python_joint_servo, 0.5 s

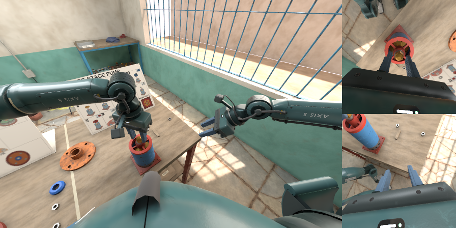R joints 109 76 -124 128 -85 36 -19, 397 -194 150, 29 56 -77, 89 -45 1, 46. L joints 93 30 -91 114 -88 90 -123, 378 70 175, 0 0 -100, 45 89 0, 36. Torso joints 398. Base. Camera 111 -12 531, 72 -11 -68, -15 -99 0
right.servo_j([1.894, 1.323, -2.162, 2.233, -1.478, 0.635, -0.326])
right.gripper.move(0.046)
left.servo_j([1.616, 0.524, -1.585, 1.993, -1.530, 1.563, -2.144])
left.gripper.move(0.036)
torso.move(0.398)
base.move(0.000, 0.000, 0.000)

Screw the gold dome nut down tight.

right.servo_j([1.894, 1.322, -2.162, 2.234, -1.479, 0.635, -0.325])
left.servo_j([1.711, 0.662, -1.477, 2.180, -1.374, 1.655, -2.080])
